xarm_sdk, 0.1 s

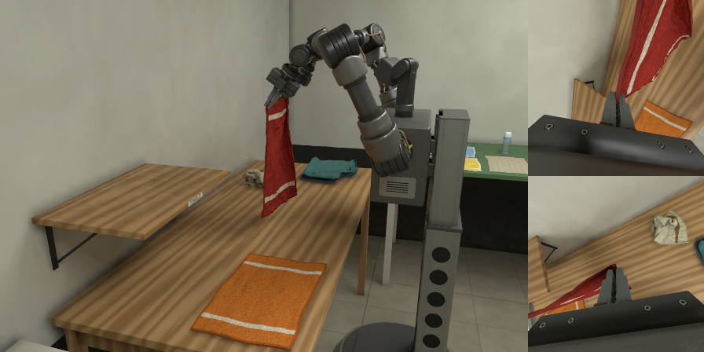R 516 -114 509, 57 0 -82, -19 -97 -13, 4. L 510 126 509, 57 1 -82, -82 -3 -57, 3. Base. Camera -24 1668 765, 32 -89 -31, -94 -34 -2
right.set_servo_cartesian([516.1, -113.6, 509.3, -171.2, -34.0, -16.0])
right.set_gripper_position(30)
left.set_servo_cartesian([510.1, 126.3, 509.4, -145.2, -0.3, -88.3])
left.set_gripper_position(26)
base.move(0.0, 0.0, 0.0)

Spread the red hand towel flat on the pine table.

right.set_servo_cartesian([516.5, -114.3, 509.0, -177.8, -35.1, -4.8])
right.set_gripper_position(19)
left.set_servo_cartesian([510.8, 126.3, 509.1, -145.2, -0.3, -88.2])
left.set_gripper_position(40)
